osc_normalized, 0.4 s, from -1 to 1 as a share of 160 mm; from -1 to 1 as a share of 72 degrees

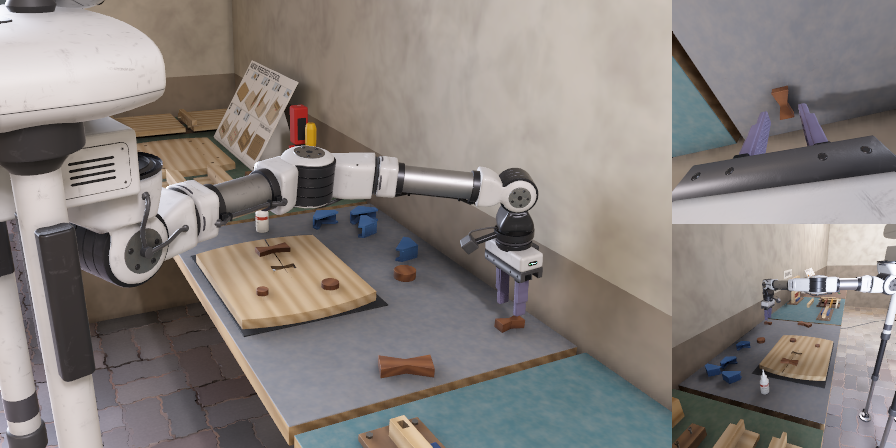R 913 -144 904, 8 -2 -100, 25 97 0, 41. Base. Camera -74 -875 1535, 57 73 -38, 79 -61 2

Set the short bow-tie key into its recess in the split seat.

[0.011, -0.003, -0.158, -0.003, -0.007, -0.007, 0.88, 0.000, 0.000, 0.000]
